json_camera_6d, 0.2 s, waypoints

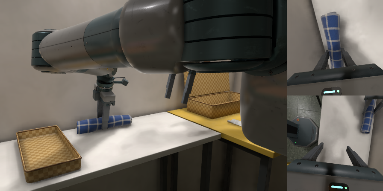R 134 11 947, -23 97 8, -51 -18 84, 100. L -184 119 1011, -14 89 44, 48 45 -75, 51. Base. Camera 363, 0 -98 -21
{"right": {"position": [0.134, 0.011, 0.947], "rotation": [-0.831, -0.152, -0.534, -0.507, -0.185, 0.842], "gripper": 0.100}, "left": {"position": [-0.184, 0.119, 1.011], "rotation": [0.865, -0.102, 0.492, 0.481, 0.448, -0.754], "gripper": 0.051}, "base": [0.000, 0.000, 0.000]}

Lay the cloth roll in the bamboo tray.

{"right": {"position": [0.133, 0.011, 0.947], "rotation": [-0.831, -0.153, -0.535, -0.507, -0.186, 0.842], "gripper": 0.100}, "left": {"position": [-0.183, 0.095, 0.995], "rotation": [0.909, -0.075, 0.409, 0.398, 0.443, -0.803], "gripper": 0.040}, "base": [0.000, 0.000, 0.000]}
